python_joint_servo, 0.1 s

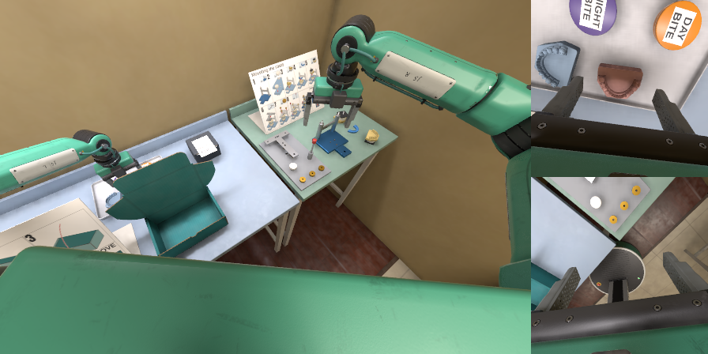R joints 88 33 -79 97 -90 100 -116, 599 -133 343, 0 0 -100, 0 -100 0, 110. L joints 56 76 -80 88 -98 67 -124, 509 574 78, 0 0 -100, 68 -74 0, 92. Torso joints 798. Base. Camera 128 8 718, 57 5 -82, 8 -100 0
right.servo_j([1.538, 0.580, -1.383, 1.697, -1.578, 1.742, -2.028])
right.gripper.move(0.110)
left.servo_j([0.980, 1.320, -1.392, 1.538, -1.705, 1.171, -2.168])
left.gripper.move(0.092)
torso.move(0.798)
base.move(0.000, 0.000, 0.000)

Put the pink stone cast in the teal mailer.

right.servo_j([1.538, 0.580, -1.383, 1.696, -1.578, 1.742, -2.028])
left.servo_j([0.966, 1.307, -1.395, 1.522, -1.707, 1.155, -2.158])
